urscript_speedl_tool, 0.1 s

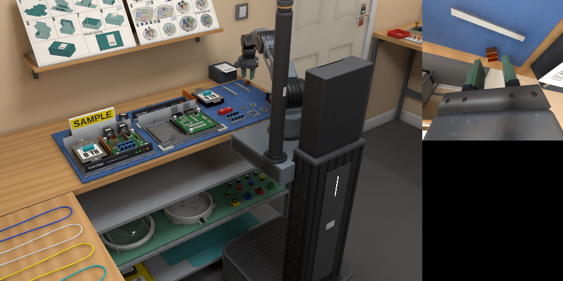R 174 885 2103, 0 100 0, -88 0 47, 36. Base. Camera 1810, -1 52 85, 100 2 0

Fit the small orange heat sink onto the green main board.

speedl(in_tool([0.006, 0.001, 0.066, 0.00, 0.00, 0.00]), a=5)
rq_move(158)
set_base([0.000, 0.000, 0.00])
